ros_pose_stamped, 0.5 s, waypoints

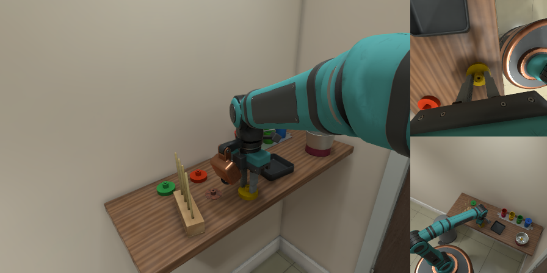R 455 -234 30, 0 0 -100, -100 9 0, 26. Base. Camera 93 217 458, 69 -58 -42, -66 -75 -6
pose: {position: {x: 0.4549, y: -0.2338, z: 0.0299}, orientation: {x: 0.675, y: -0.737, z: -0.002, w: 0.001}}
gripper: {position: 0.0258}
base: {forward: 0.0000, left: 0.0000, turn_left: 0.000}

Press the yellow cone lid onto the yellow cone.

pose: {position: {x: 0.4548, y: -0.2336, z: 0.0264}, orientation: {x: 0.675, y: -0.737, z: -0.002, w: 0.000}}
gripper: {position: 0.0125}
base: {forward: 0.0002, left: -0.0001, turn_left: 0.000}
